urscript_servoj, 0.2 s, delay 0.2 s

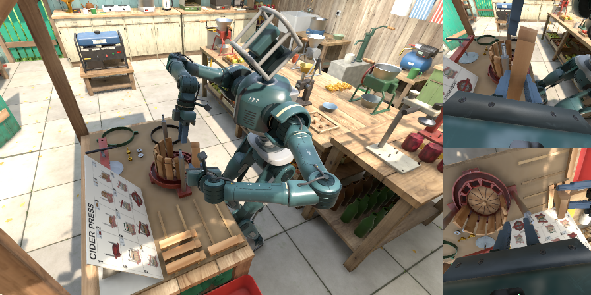R joints 110 13 -87 96 -82 83 -95, 430 59 294, 22 20 -95, -2 98 20, 27. L joints 95 71 -100 103 -23 62 -95, 422 185 248, -6 -92 -39, -98 14 -17, 29. Torso joints 380. Base. Camera 621 760 846, -36 -68 -64, -90 43 5
servoj([1.9139, 0.2192, -1.5169, 1.6775, -1.4309, 1.4406, -1.6540]) # right
rq_move(193) # right
servoj([1.6546, 1.2373, -1.7517, 1.7917, -0.3970, 1.0807, -1.6624]) # left
rq_move(188) # left
set_torso([0.380])
set_base([0.000, 0.000, 0.0000])

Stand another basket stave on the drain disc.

servoj([1.9346, 0.1258, -1.3533, 1.4095, -1.2256, 1.5106, -1.7694]) # right
servoj([1.6052, 1.2499, -1.7136, 1.8344, -0.2150, 0.9826, -1.5872]) # left
rq_move(209) # left
